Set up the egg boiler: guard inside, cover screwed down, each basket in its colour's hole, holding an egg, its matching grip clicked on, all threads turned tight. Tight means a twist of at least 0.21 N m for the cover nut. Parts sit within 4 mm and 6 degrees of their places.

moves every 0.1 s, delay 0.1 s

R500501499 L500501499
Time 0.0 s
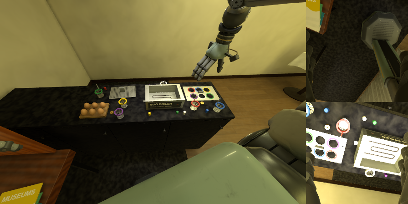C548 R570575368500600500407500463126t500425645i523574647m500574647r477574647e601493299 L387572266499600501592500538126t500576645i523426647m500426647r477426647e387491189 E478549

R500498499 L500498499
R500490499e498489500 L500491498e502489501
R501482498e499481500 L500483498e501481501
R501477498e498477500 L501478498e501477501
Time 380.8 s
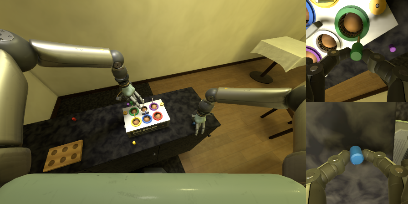C551 R576676339501600500521500402013t500483644i523578645m500514647r477578645e619559298 L462636359509599494409511539011t500515643i523417643m500486646r477423646e409532314 E500552

L500501499
hold
hold
hold
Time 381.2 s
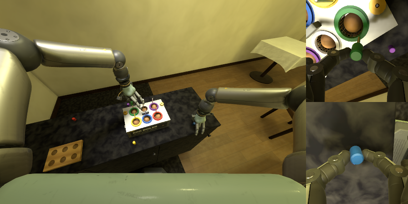C551 R576676339501600500521500402013t500483644i523578645m500514647r477578645e619559299 L462636359508599493409511539011t500515643i523417643m500486646r477423646e410532314 E500552

hold
hold
hold
hold
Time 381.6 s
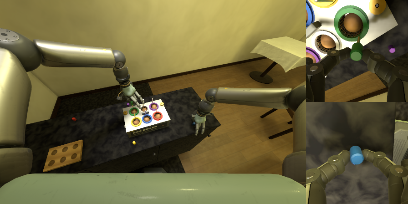C551 R576676339501600500521500402013t500483644i523578645m500514647r477578645e619559299 L462636359508599493409511539011t500515643i523417643m500486646r477423646e410532314 E500552

hold
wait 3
Lt500484494m500529485
Lt500501500m500501500
Lm500499500
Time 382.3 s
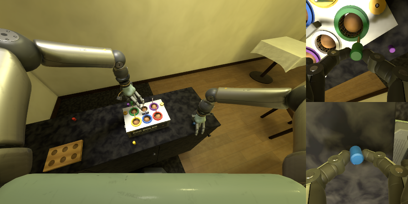C551 R576676339501600500521500402013t500483644i523578645m500514647r477578645e619559299 L462636359509599493409511539013t500516644i523417643m500485646r477423646e410532314 E500552

hold
Lt500500499m500501499
Lt500501499m500501499
Lt500505500i500499499m500497499r500498499
Lt500510501i500490493m500492500r500487493
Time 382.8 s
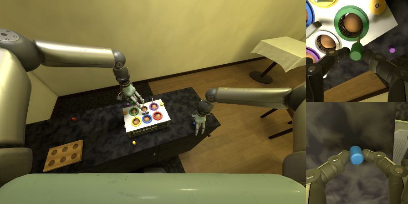C551 R576676339501600500521500402013t500483644i523578645m500514647r477578645e619559299 L462636359509599493409511539017t500517643i523417643m500482646r477423646e410532314 E500552

Lt500510501i500488492m500491500r500481489
Lt500506501i500487491m500494500r500481488
Li500489492m500498500r500487491
Li500492494r500493494
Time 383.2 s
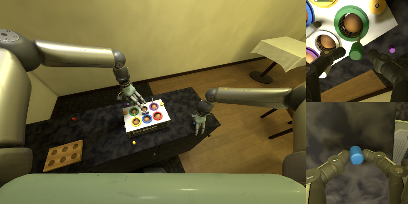C551 R576676339501600500521500402013t500483644i523578645m500514647r477578645e619559299 L462636359509599493409511539034t500526644i523405635m500474646r477404634e410532314 E500552

R499495499 Li500494496r500496496
R498485499 Lr500497497
R494475500e501485500 Li500499499r500498498
R487466500e499479502
